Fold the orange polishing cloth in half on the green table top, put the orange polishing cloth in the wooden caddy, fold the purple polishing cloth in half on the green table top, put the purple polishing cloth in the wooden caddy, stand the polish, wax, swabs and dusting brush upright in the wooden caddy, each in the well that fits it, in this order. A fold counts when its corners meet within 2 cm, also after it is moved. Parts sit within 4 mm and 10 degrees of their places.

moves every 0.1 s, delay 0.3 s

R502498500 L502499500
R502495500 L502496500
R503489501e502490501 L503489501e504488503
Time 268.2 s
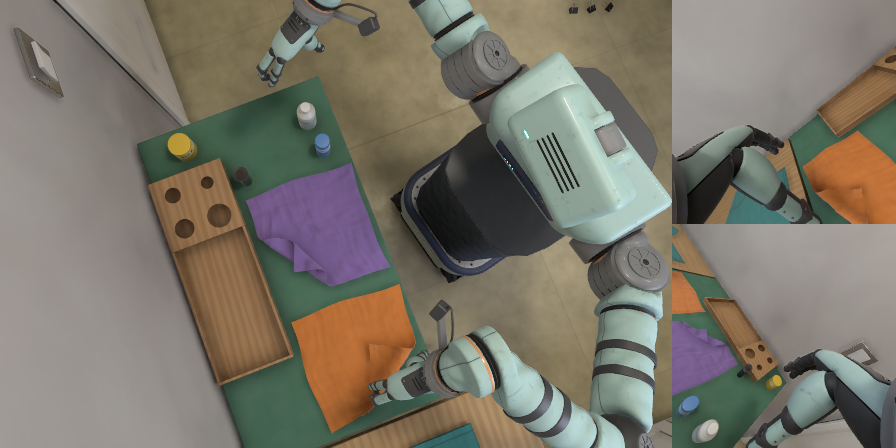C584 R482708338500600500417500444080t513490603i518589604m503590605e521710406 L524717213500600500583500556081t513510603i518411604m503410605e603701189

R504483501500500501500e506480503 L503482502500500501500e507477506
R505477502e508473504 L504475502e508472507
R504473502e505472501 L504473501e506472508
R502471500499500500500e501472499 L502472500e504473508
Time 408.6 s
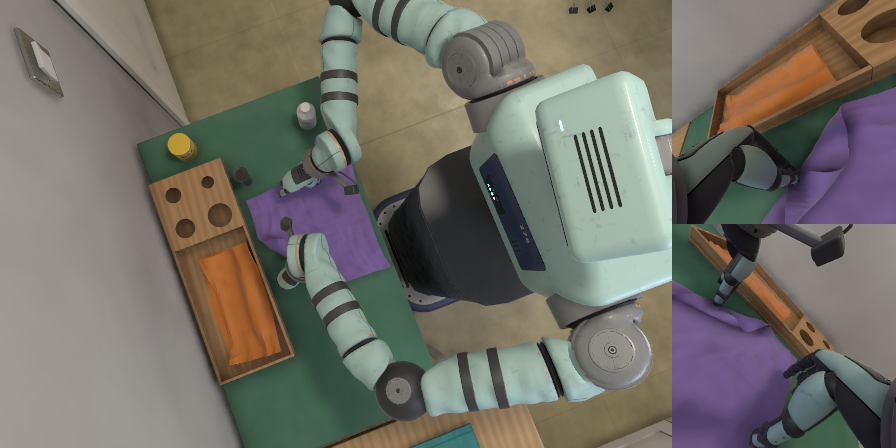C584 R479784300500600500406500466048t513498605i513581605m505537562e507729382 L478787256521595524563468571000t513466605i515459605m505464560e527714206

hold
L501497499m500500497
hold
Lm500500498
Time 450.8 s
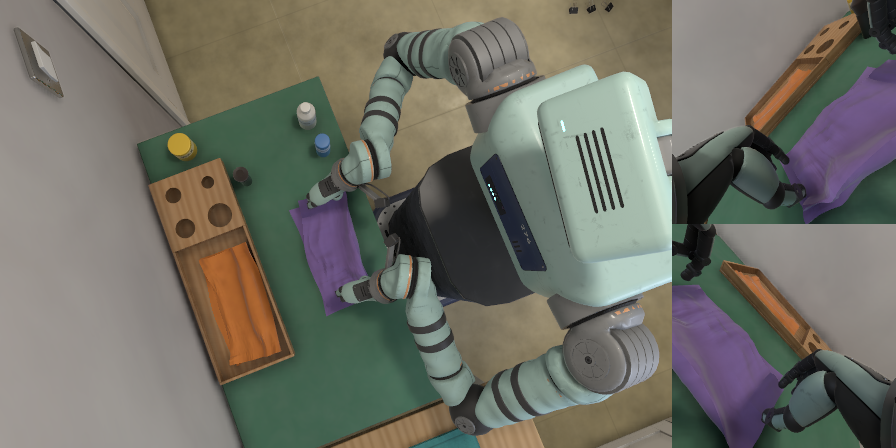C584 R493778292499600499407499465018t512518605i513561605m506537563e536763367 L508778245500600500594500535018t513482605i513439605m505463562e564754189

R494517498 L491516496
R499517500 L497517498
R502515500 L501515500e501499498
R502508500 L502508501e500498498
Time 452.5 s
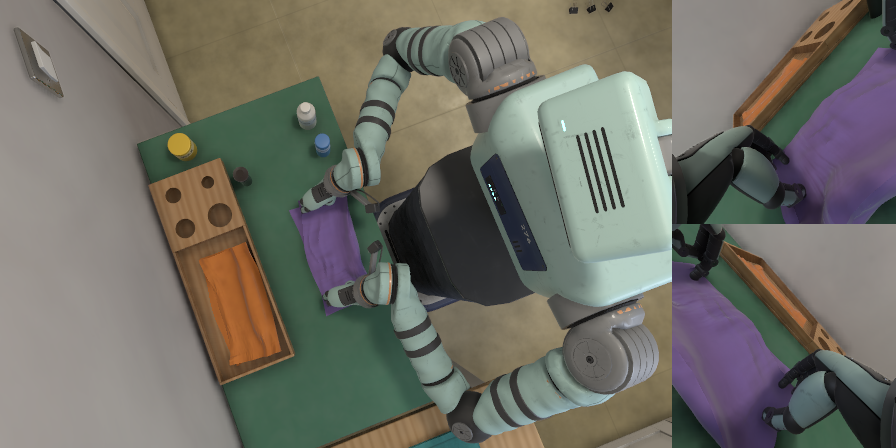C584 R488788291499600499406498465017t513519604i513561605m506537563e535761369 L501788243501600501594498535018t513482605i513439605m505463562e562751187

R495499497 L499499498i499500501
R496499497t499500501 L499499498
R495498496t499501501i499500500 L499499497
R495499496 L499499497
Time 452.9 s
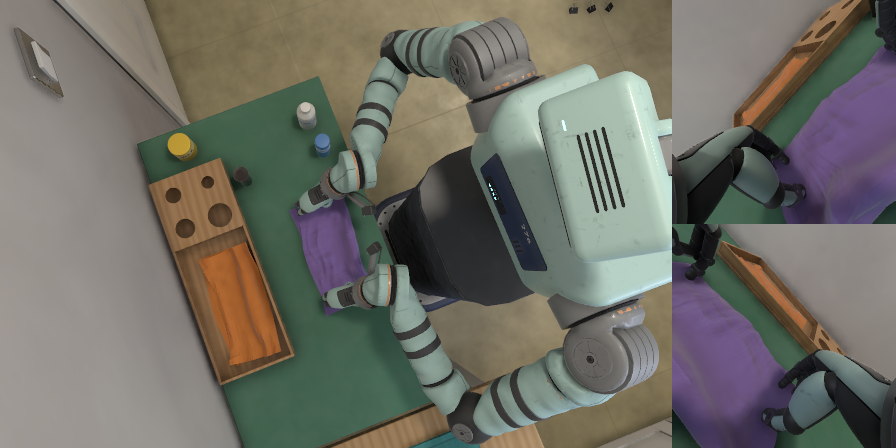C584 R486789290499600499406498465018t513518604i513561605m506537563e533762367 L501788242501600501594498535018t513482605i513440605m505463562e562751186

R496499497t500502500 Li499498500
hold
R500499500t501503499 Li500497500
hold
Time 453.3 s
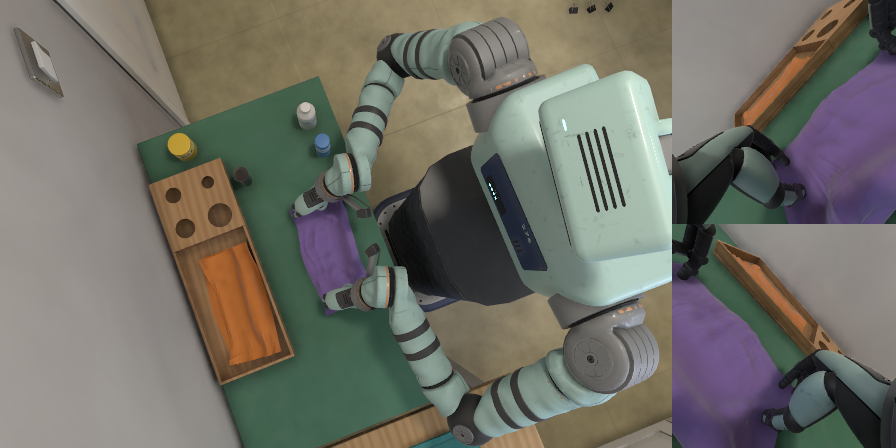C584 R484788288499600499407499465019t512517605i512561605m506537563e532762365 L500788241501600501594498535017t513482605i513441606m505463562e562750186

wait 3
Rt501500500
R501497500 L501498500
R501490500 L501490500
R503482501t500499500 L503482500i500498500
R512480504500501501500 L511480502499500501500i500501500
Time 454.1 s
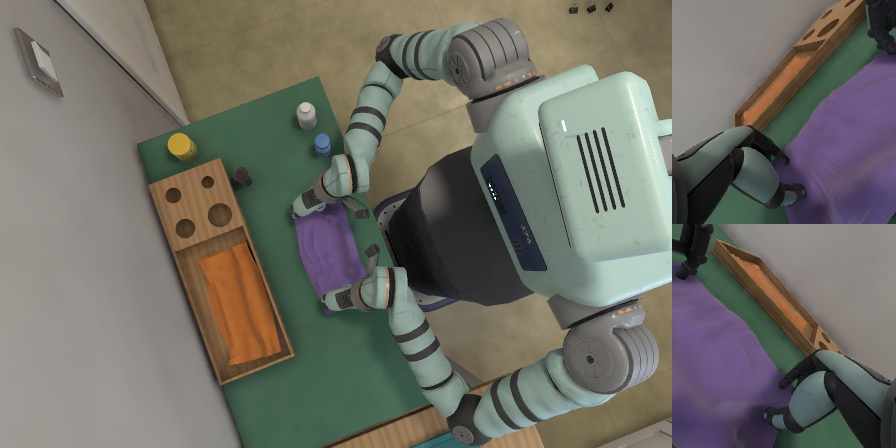C584 R483788288499600499407498465017t513519604i512561605m506537563e531762365 L500788241501600501594498535018t513482605i513440605m505463562e562750186

R522483507500501502500e511503503 L520482506499501503500
R530488510499502502500e518503509 L529488508499502504500e512508500
R533493511499502503500 L532493508498502505500e515510501
R528496509500502503500 L527496507498501504500e514510503
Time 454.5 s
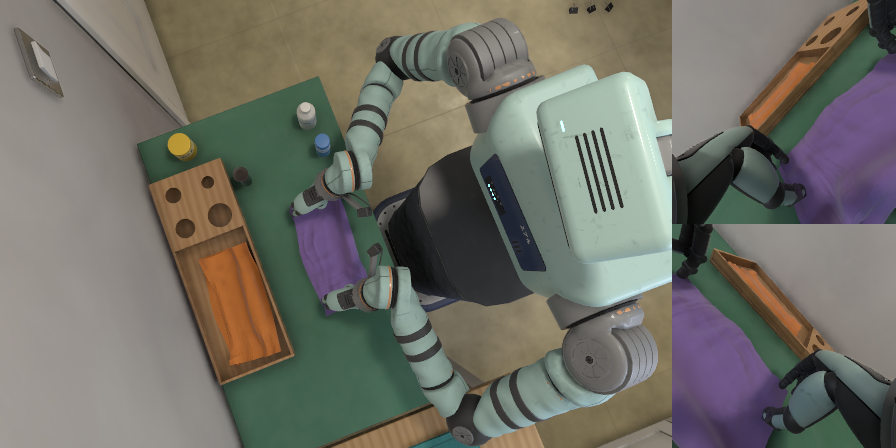C584 R485783289498600499406498465017t513519604i512561605m506537563e532762364 L502783241501600501594499535019t513482605i513438606m505463562e562751186

R519498506 L519498505499501502500
R509499503 L509499502
R503499501500500500500
R501499500
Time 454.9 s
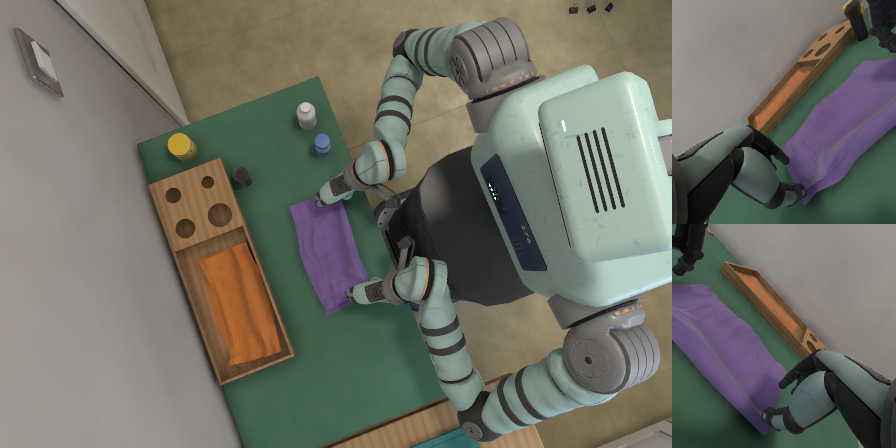C584 R498779293494600498406493468018t513518604i512561605m506537563e541763369 L514779245494600499594506533018t513482605i513439606m505463562e568755187

hold
R501500500 L501499501
R501505502499500502500 L500505502499500501500
R501511504499500503500 L498511502498500502500
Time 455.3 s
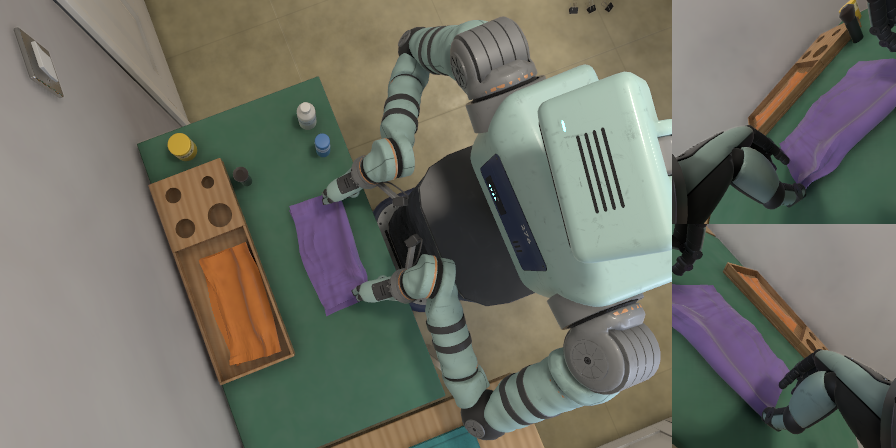C584 R500779294493600498405493468018t513518604i512561605m506537563e543763370 L516779245494600498594507532018t513482605i513439606m505463562e570756187

R500514503499500502500 L498514502499500502500
R500515501 L499514501
R501513500 L500513500e497496496
R502511500 L501510500
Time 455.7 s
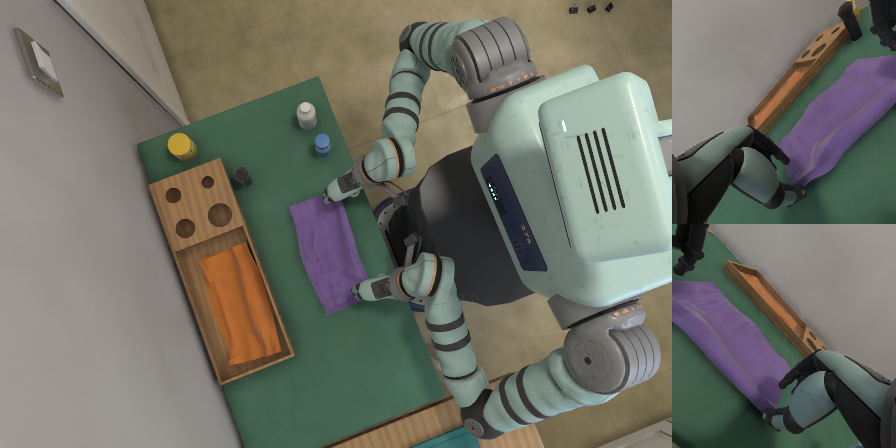C584 R500782295491600497406491468018t513518604i512561605m506537563e544762373 L515782246492600497594509532018t513482605i513439606m505463562e569756187

L501505500
R501501500 L501501500
R500501499 L501500498
R500501497 L501500497t500501500
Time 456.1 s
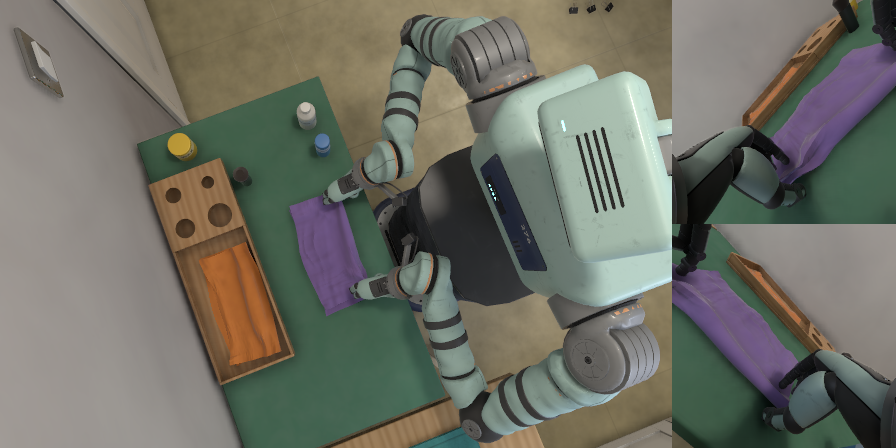C584 R500788295490599497406490468018t513518604i512561605m506537563e544761375 L515788246491600497594509532018t513482605i513439606m505463562e569755186

R500501496t500498501 L500500496
R500501496t501501501i500497500 L500500496t499498500i500504500
R499501496t502504501i500495500 L500500496t498496500i500506500
R498501497t503505500i501495500 L499499497i500506500
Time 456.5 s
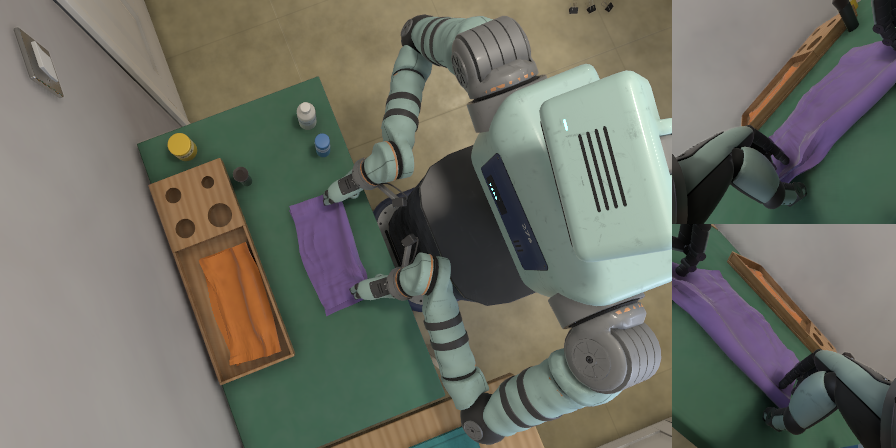C584 R500788295491600497406490468017t512519604i512561605m506537563e544761375 L515788246491600497594509532018t514481604i513439606m505463562e569754185

R498501498t503506500i500495500 L498499498t497495500i500507500
R497501498t504508500i501495500 L497499498t498495500i500507500
R496501498499500501500i500495500 L497499499t499495500i500507500
R496501498t504510499i500495500 L497499499t500495500i501507500
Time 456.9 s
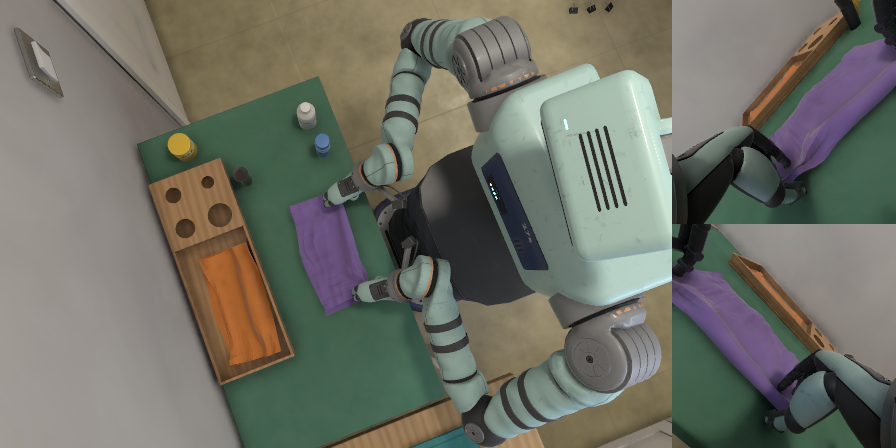C584 R500788294491600497406491468017t509517605i513557605m506537563e544762373 L515788244491600497594509532013t514480605i513444606m505463562e569754184

R496501498t503511499i500495500 L497499499t500495500i501507499
R496501498i501494500 L498499499t500495500i501507499
R496501498t503509499i501494500e495498500 L498499499t500495500i501506499
R497500499t502509499i501494499 L498498499t500494500i501505499
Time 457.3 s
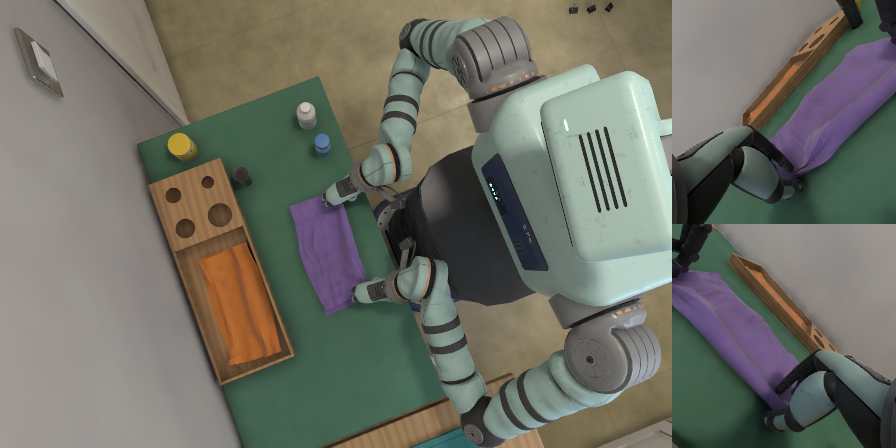C584 R499788293491600497406491468014t510517605i513551606m506537563e543762373 L513788244491600497594509532004t512474605i513452606m505463562e568753184

R497500499i501494499 L497498499t500493500i501505499
Rt501507500i500495499 L498499499t500492499
R499499499t501506500 L499499499t500493498
R499499499t501507500i501497499 Lt501488496i501510496m500500498
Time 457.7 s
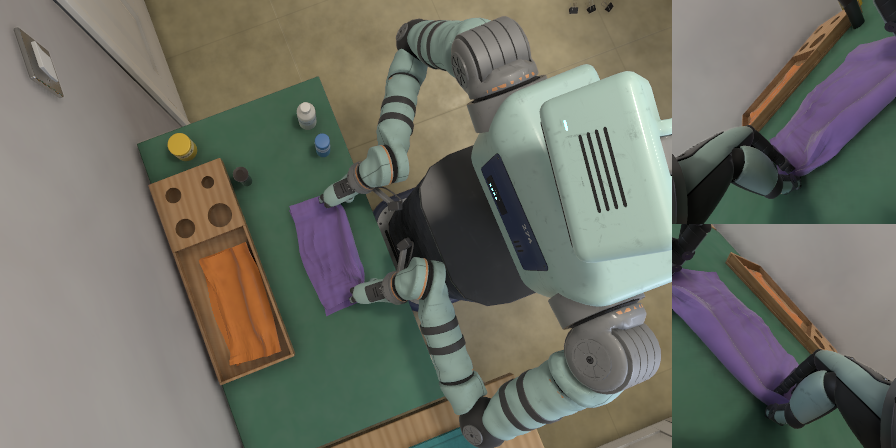C584 R498788293491600496406490468003t511524605i514544606m506537563e542761373 L512788244491600497594509532000t513471605i514457606m505463562e568753184

R499499499t501510499 L500498500t501484494i502515494m500500497
R499498500t501511499 L500497500i503515494
Rt501509497i500498499m500500499 Lm500500497
R500497499t502513496i501492497m500500498 L501497500
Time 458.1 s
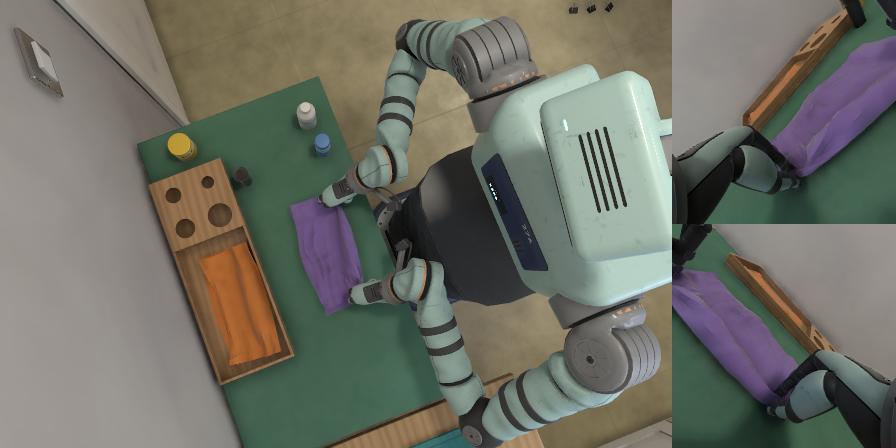C584 R497788292491599496406490468000t512527606i514541605m506537563e541761373 L512788243491600497594509532000t512470606i514457606m505463562e567753184

R499491499t502517494i502486495m500500497 L499490499t502483494m500500497
R497484499t502518494i502485494 L497484499e495497500
R497482498m500500497 L497483499m500500497e494496500
R497484498 L497484499
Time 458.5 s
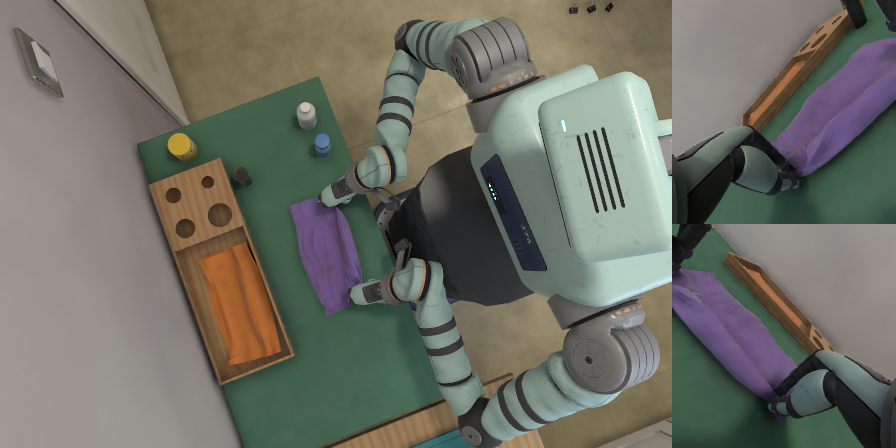C584 R497788292491599496406490468000t512530606i514543605m506537562e541761372 L511788243491600497594509532000t512470606i514457605m505463558e567753184

R499490499m500500497 L499490499m500500498
Rt501519494i501486494 Lm500499498
R501498500m500500497
hold
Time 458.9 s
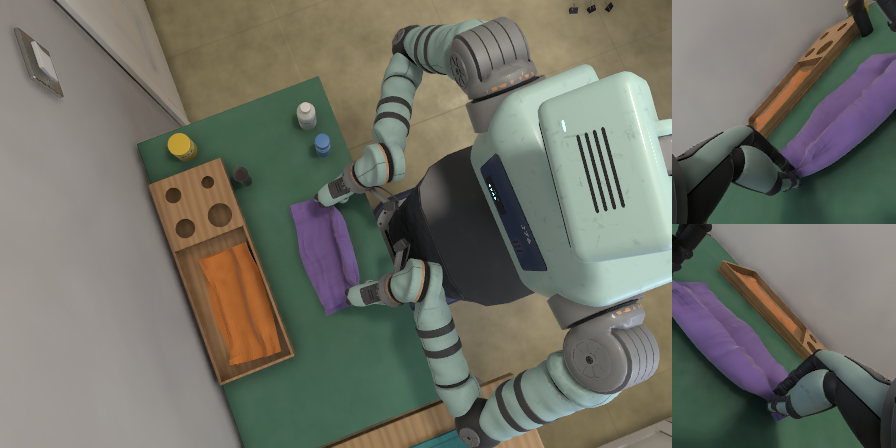C584 R495781292490599496406490468000t513530606i516541605m506537558e540762370 L510781243491600497594509532000t512470606i514457605m505463555e566752184

Rm500500498
R501498500m500500498 L501498500
R500490500500500502500m500501498 L501490500499500502500
R500483500500500503500 L501483500499500504500
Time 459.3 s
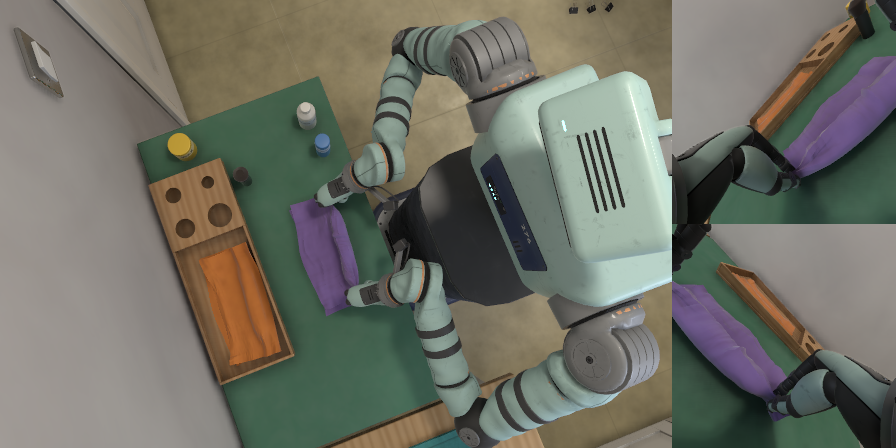C584 R495781292490599496406490468000t512530606i515542605m506537555e540763369 L510780243491600497594509532000t512470606i514457605m505462553e566752184

R501481500499500504500 L500481500499500504500
R501483500499500504500e496501497 L500483500499501504500
R501490500e496500498 L501490500e497498500
R500496500 L501496500499500501500e498498500
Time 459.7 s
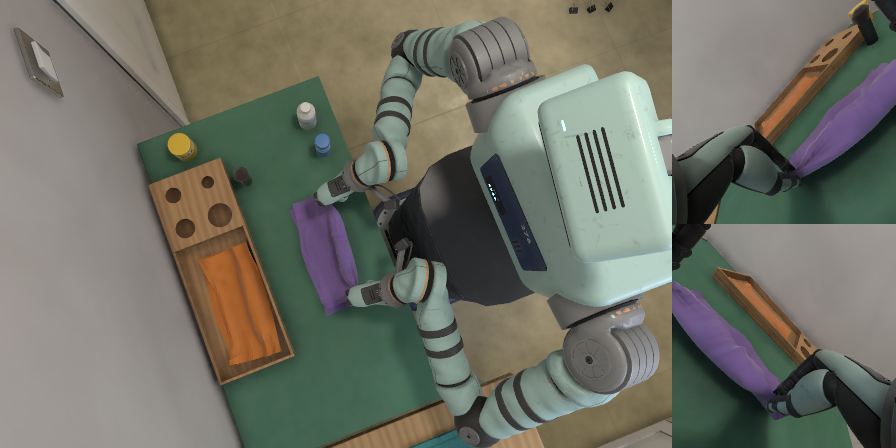C584 R495776292487599496406487468000t512530606i515542605m506538553e540763368 L509776243488599496594513532000t512470606i514457605m505462553e566752185

hold
R501499500
hold
hold
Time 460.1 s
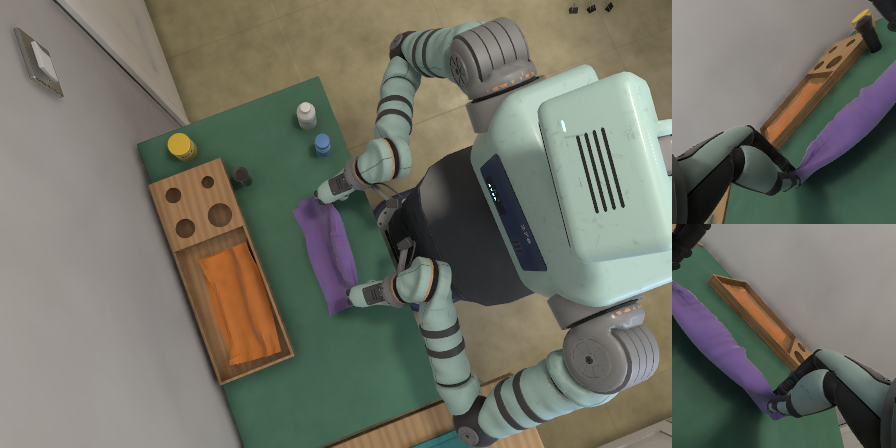C584 R494773292485599495407484468000t512530606i515542605m506538553e539763367 L509772243485599495594516531000t512470606i514457605m505462553e565752185

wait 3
R507505502499500502500 L504506502500500502500
R512512504498500504500 L508513503499500504500
R514516505498500505500 L511516504498500505500
R514518505498500506500 L511517504498499506500
R513518504498500506500 L510517503499499506500e504501498
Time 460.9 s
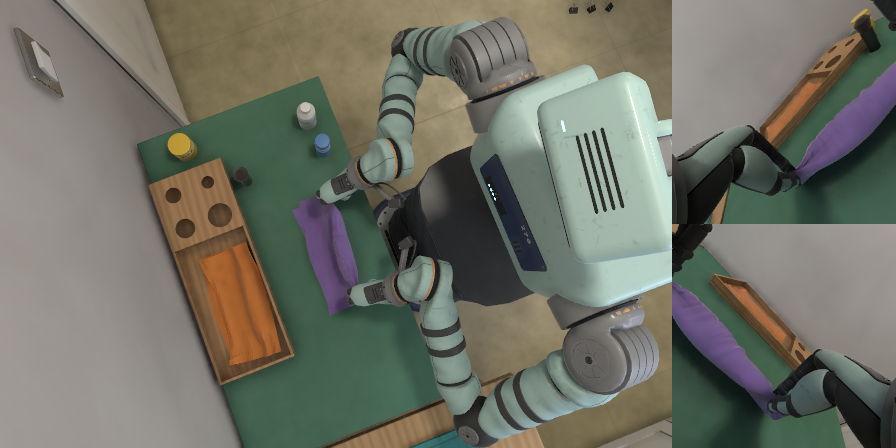C584 R496775292483598494407482468000t512530606i515542605m506538553e540763369 L510775243483598494593518531000t512470606i514457605m505462553e565752185

R510517503498500505500 L508516502499500505500
R508516503498500504500e504494510 L506514502499501504500
R507513502498500503500e502495508 L506512502499500503500
R504506501 L504506501499500502500
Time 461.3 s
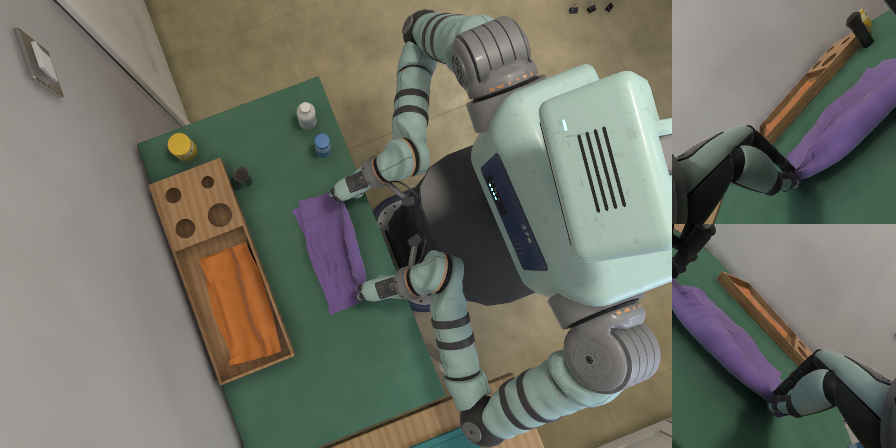C584 R501783294474596492409473469000t512530606i515542605m506538553e545760377 L514783244475596492591527531000t512470605i514457605m505462553e568754184

hold
L501499500
hold
hold
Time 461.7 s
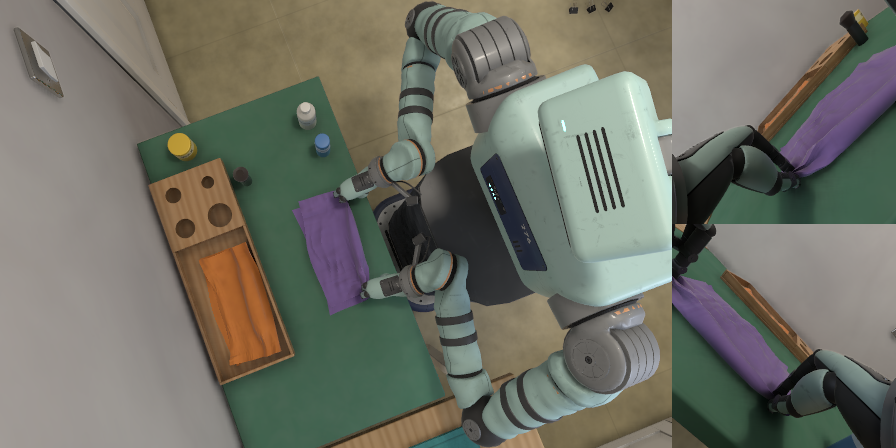C584 R503788295471595489410469470000t512530606i515542605m506538553e547758380 L515787245471595490590531530000t512470605i514457605m505462553e569754184

Rt502513496i501492497m500500502
Rt501501498i499505500m500499506
Rt501493498i498516501m500500507
Rt501492499i498516500
Ri499513499m500500504
Rt500496500i500505499m500500502
Ri500501500
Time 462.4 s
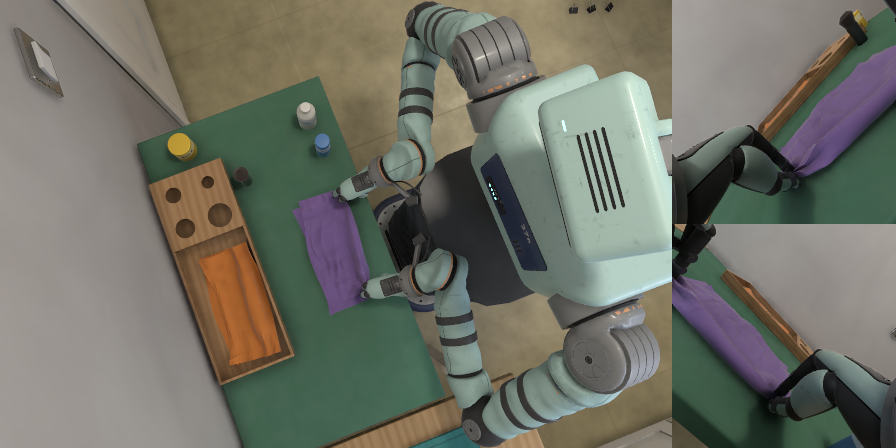C584 R503788295471595489410469470000t512529605i514546606m506537558e547758380 L515787245471595490590531530000t512470605i514457605m505462553e569754184

Rt500498500m500499501
Rt500498500
R501497500t500498500
R501496500
R501495500
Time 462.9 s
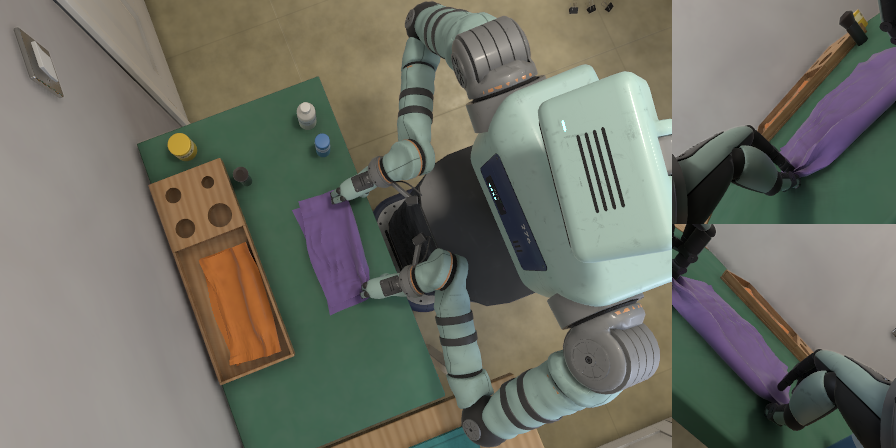C584 R503788295471595489410469470011t513523604i513557605m506537562e547758380 L515787245471595490590531530000t512470605i514457605m505462553e569754184

R500487500t500501500
R497480499501500499500t500501500
R489482497503500494500
R482487495505499489500
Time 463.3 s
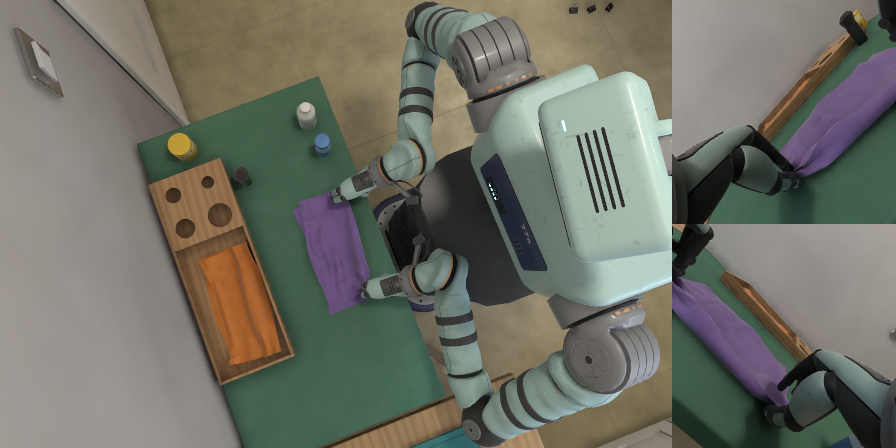C584 R503786295471595489410469470012t513521604i513557605m506536562e547758380 L515787245471595490590531530000t512470605i514457605m505462553e569754184

R479492495505498487500e477506480
R480497495505498487500e476503482
R485499496504498490500
R491498497503499494500
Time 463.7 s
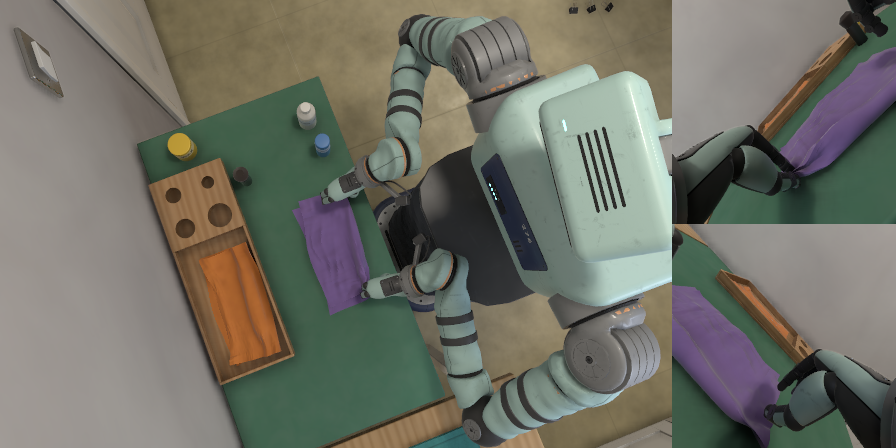C584 R497780293483598494407482468012t513522604i513557605m506536562e543761375 L515787245471595490590531530000t512470605i514457605m505462553e569754184

R497498499501500497500
R500498500500500499500
hold
R501499500
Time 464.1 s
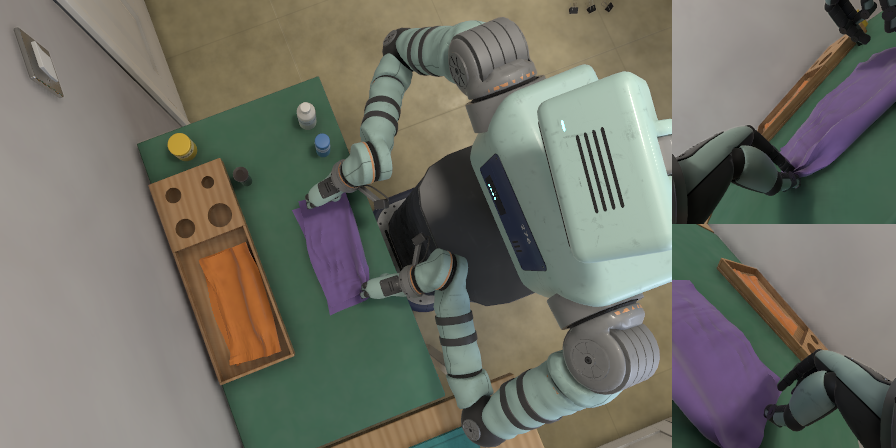C584 R491780292496600499406496465012t513522604i513557605m506536562e535762368 L515787245471595490590531530000t512470605i514457605m505462553e569754184

hold
hold
R498501499500503500500
R495504498500506500500
R496510498500505501500
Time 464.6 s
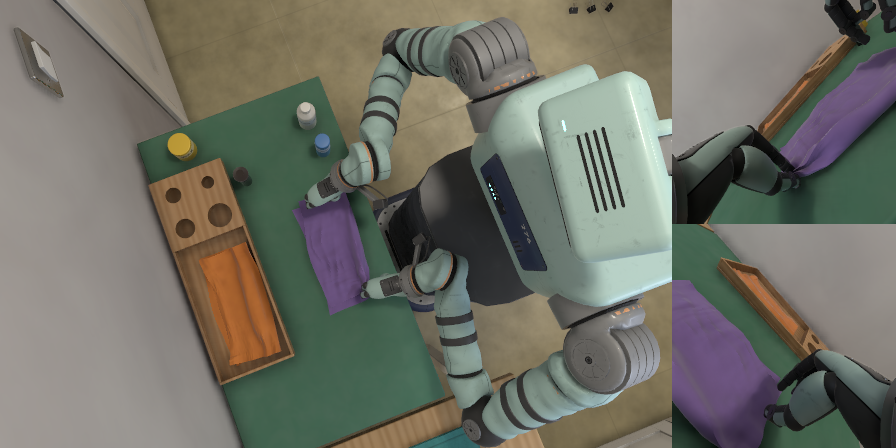C584 R491780292496600499406496465012t513522604i513557605m506536562e535762368 L515787245471595490590531530000t512470605i514457605m505462553e569754184

R498515499
R500516500
R501513500
R501507501
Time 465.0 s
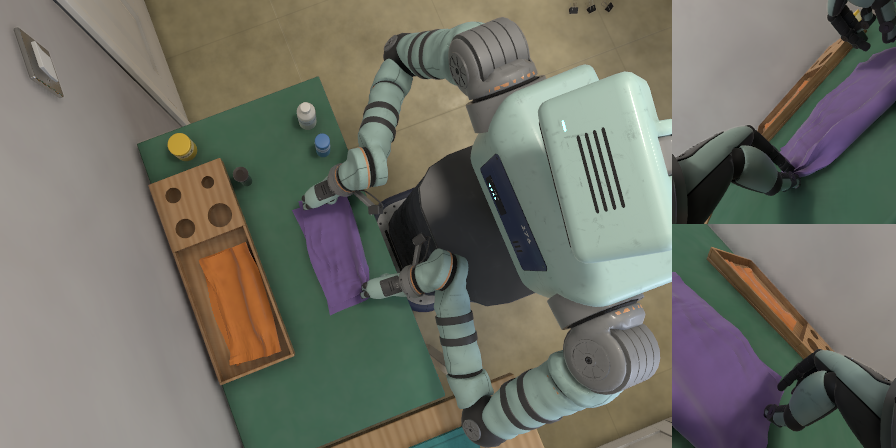C584 R489784291496600499404496471012t513522604i513557605m506536562e536763366 L515787245471595490590531530000t512470605i514457605m505462553e569754184

hold
R501499500
hold
hold
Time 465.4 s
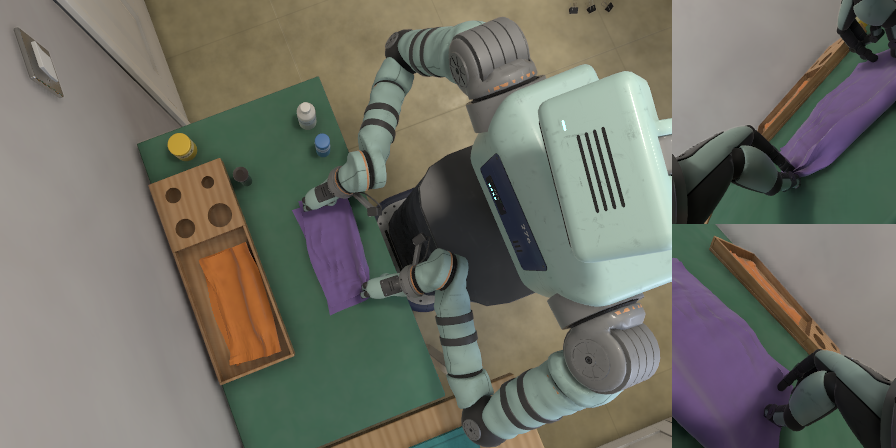C584 R489788291496600499404496471011t513522604i513557605m506536562e536762368 L515787245471595490590531530000t512470605i514457605m505462553e569754184

R500499500500500499500
R500500500500500498500
R498500498500499498500t500499501
R495499496500497499500
R494499495500497500500
R494500495500497501500t501503500
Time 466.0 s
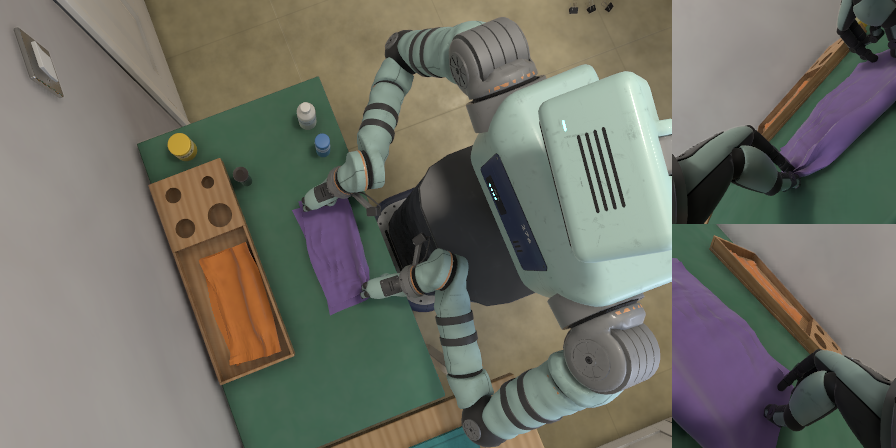C584 R489788291497600499404497471012t513522604i513557605m506536562e536762367 L515787245471595490590531530000t512470605i514457605m505462553e569754184

R494500495500496501500t501504499
R494500495500496500500t501506499
R494500495500496500500e489495501
R494499495500496500500t502506499
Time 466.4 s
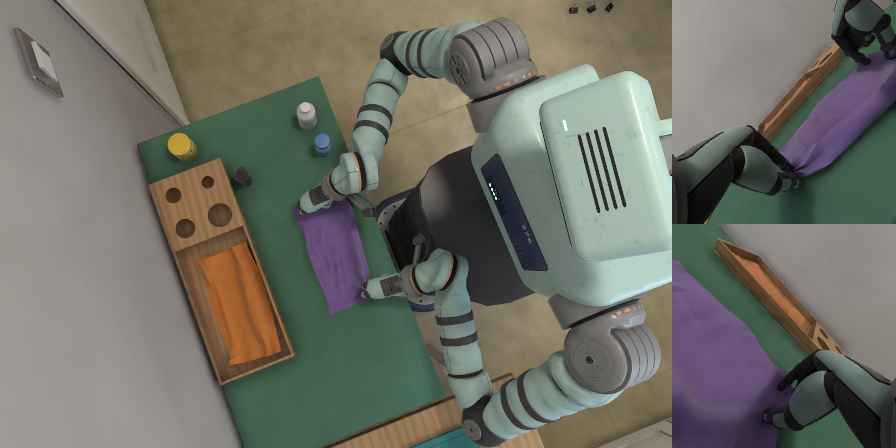C584 R487788290498600500406498467016t512518605i513557605m506536562e533762367 L515787245471595490590531530000t512470605i514457605m505462553e569754184

R494499495500496501500
R495499496499497501500
R497499497t501504499
R499497499500499500500
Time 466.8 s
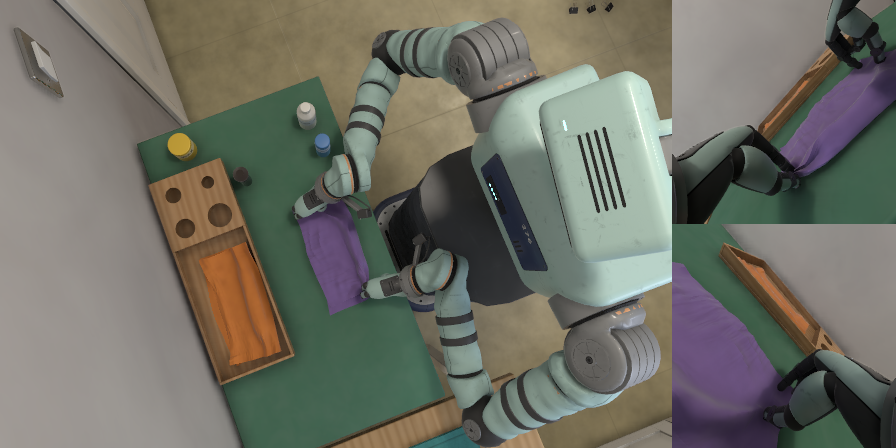C584 R484788288499600500408499461013t512521605i513557605m506536562e528760366 L515787245471595490590531530000t512470605i514457605m505462553e569754184

R501490500t500501499
R504482501t500499500i500499500
R514481505499502502500t499498501
R524484509499504503500t499498501
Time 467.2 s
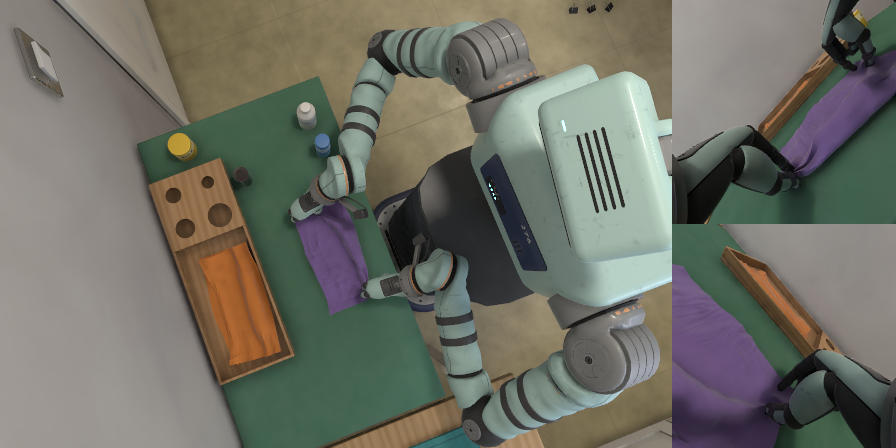C584 R482788286498600500409498458008t513525604i513556605m506536562e527759366 L515787245471595490590531530000t512470605i514457605m505462553e569754184

R532489512499505503500e524507508
R534495513499506503500e528506510
R528498511499505503500e525504509
R520498507499503502500e517502506
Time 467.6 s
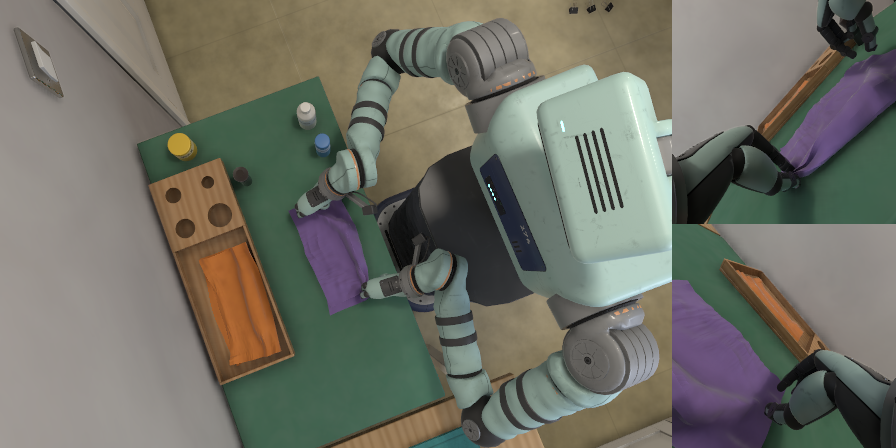C584 R488781288496600499408496461010t513524604i513556605m506536562e530760367 L515787245471595490590531530000t512470605i514457605m505462553e569754184

R510499503500502501500
R503499501
hold
hold
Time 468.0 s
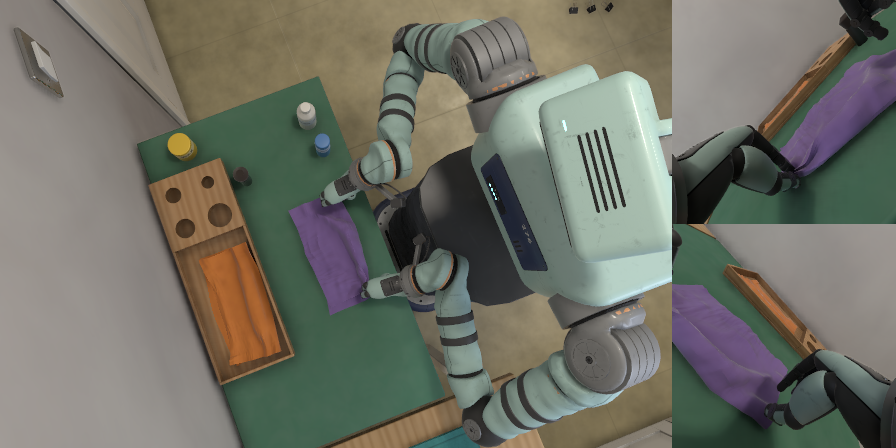C584 R499780293492600497406491467010t513523604i513556605m506536562e541762371 L516787245471595490590531530000t512470605i514457605m505462553e569754184

R503507502500498501500
R505516504499496502500
R504519503499497501500
R502517501
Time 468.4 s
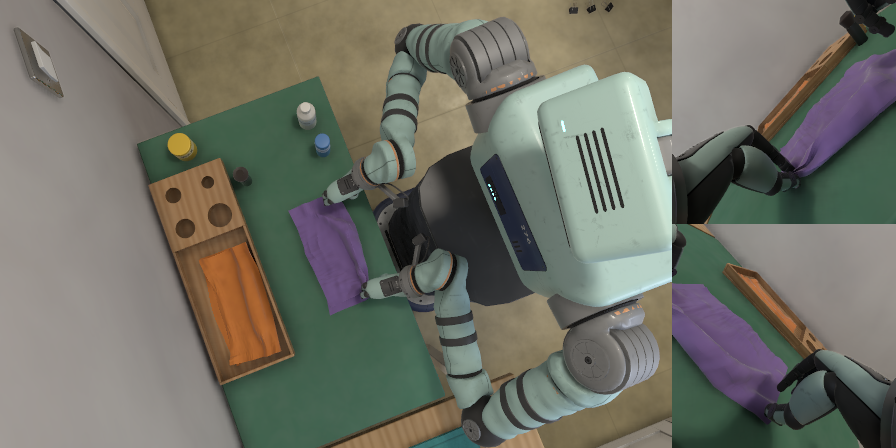C584 R500780293491600497406491468010t513523604i513556605m506536562e542762371 L515787245471595490590531530000t512470605i514457605m505462553e569754184

R501510500
Rt500503500i500497500
R500500499t500505500i500495500
R498500499i500495500
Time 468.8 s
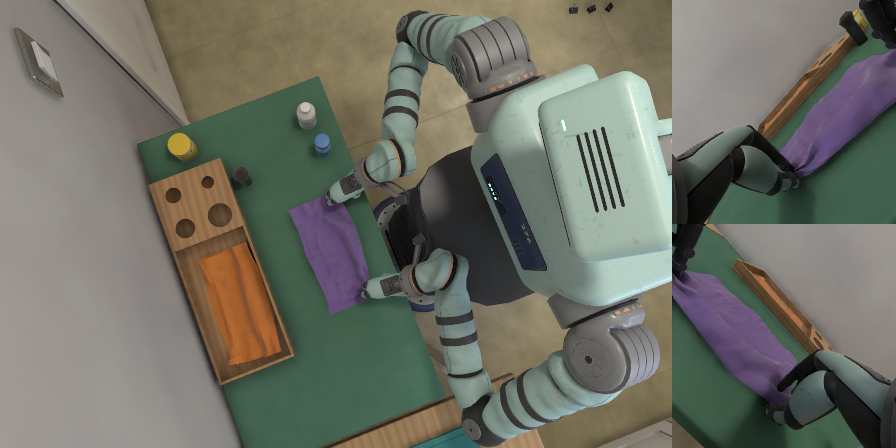C584 R501788294490599496407489465010t513523604i513556605m506536562e542759377 L515787245471595490590531530000t512470605i514457605m505462553e569754184

R497500499t501505500i501495500
R497500499t501507499i501495500
R497500499t501507499i501495500
R497500498t500507500i500495500
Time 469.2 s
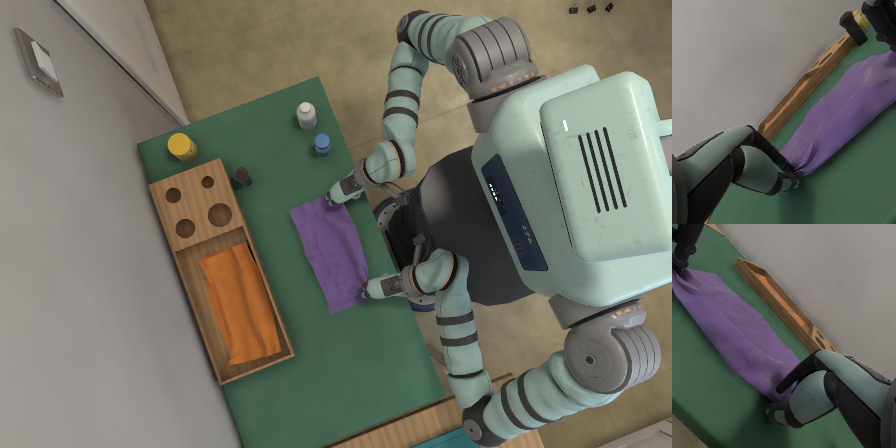C584 R501788294490599496407490465008t512524605i513552605m506536562e542759376 L516787245471595490590531530000t512470605i514457605m505462553e569754184

Ri500495500
R498499499t500507499i500495499
Rt501509499i501494498
Rt501509499
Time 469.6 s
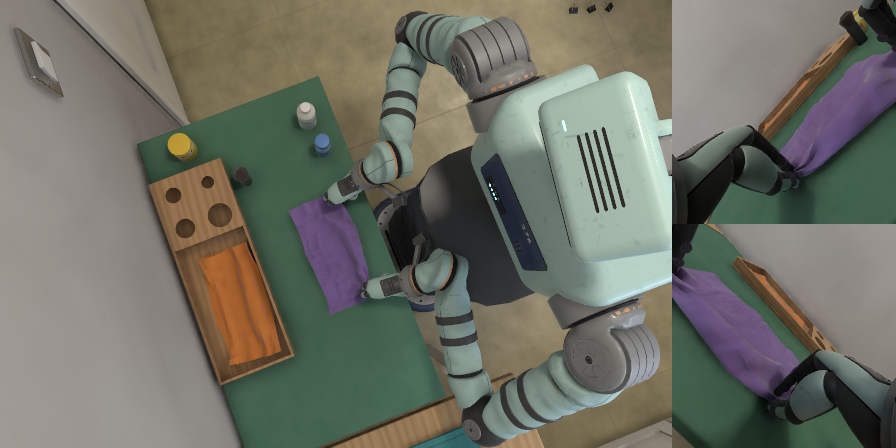C584 R500788294490599496407490465001t512528605i514546606m506536562e541759376 L515787245471595490590531530000t512470605i514457605m505462553e569754184

R500499500t501507498
R500498500t501513496i501491497m500500499
Rt502518494i503486494m500500497
R500497500t502520493i503485493 L500497500
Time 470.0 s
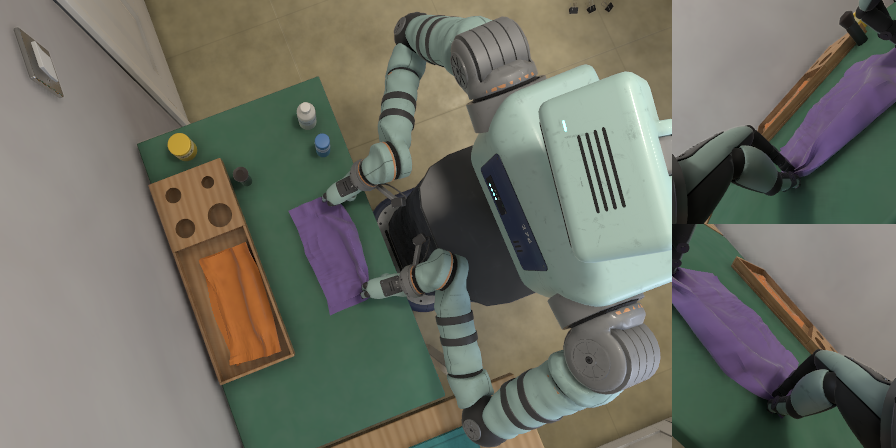C584 R499788293490599496407490465000t512530606i514542605m506536562e541760376 L515787245471595490590531530000t512470605i514457605m505462553e569754184

R499489500m500500497e496499499 L497490498501500497500
R498480499500501501500m500500497e495501495 L493483497502500494500
R497476498e496504491 L491479497503499493500
R497476498500502501500i503484493m500500497e497506488 L492478497502499494500
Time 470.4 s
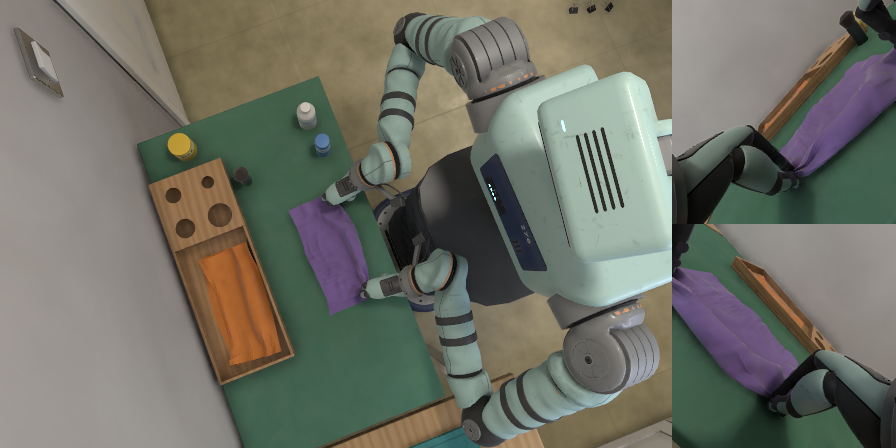C584 R499788293490599496407490465000t512531606i514542605m506536560e541760376 L515787245471595490590531530000t512470605i514457605m505462553e569754184

R498477496e505512482 L494478498501500495500
R498479497500501501500m500500497e535526464 L496481498501500497500
R499487499500501500500e538523467 L499489499501500499500
R501496501e517509486
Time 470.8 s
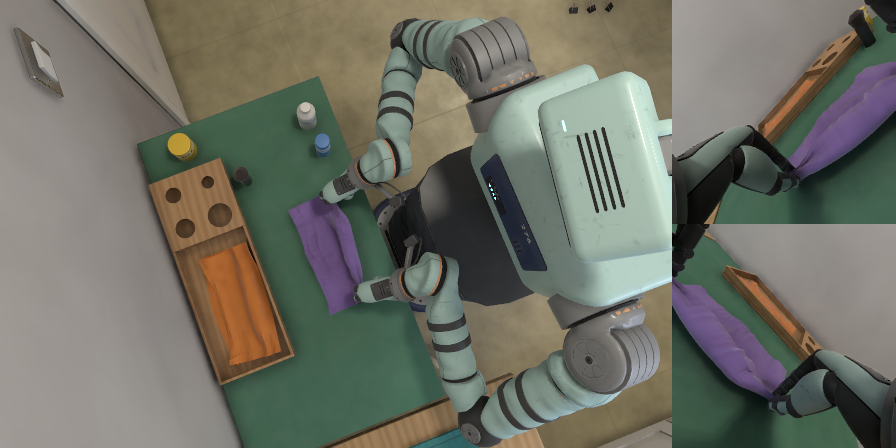C584 R497779293489599496407489466000t512531606i514542605m506536557e539761372 L512779244480598493592521532000t512470605i514457605m505462553e567753185

Rm500501499 L501498500
hold
Rm500501499
hold
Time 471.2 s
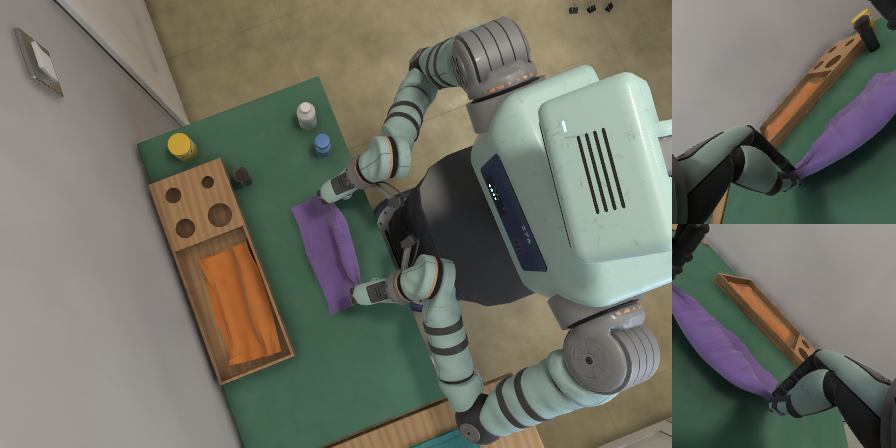C584 R497773292489599496406489467000t512531606i514542605m506536554e550768361 L511774243483598495593518532000t512470605i514457605m505462553e566753186

hold
R494491496500500501500 L495492497500500499500
R486483493 L489486495
R480478491500500501500 L486482493500499498500e489492500
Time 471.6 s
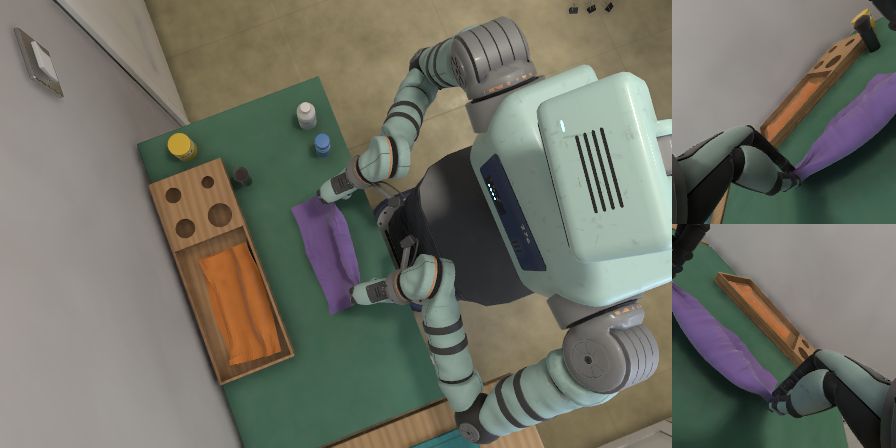C584 R496774292489599496406489468000t512531606i514542605m506538553e550768361 L511774243483598495593518532000t512470605i514457605m505462553e566753186

R477476489500499502500 L484479492e488491500
R477474488499499502500 L482477491e487490500
R477473489499500502500 L480476490e486489498
R475471488499500503500 L477473488500499501500e484485497
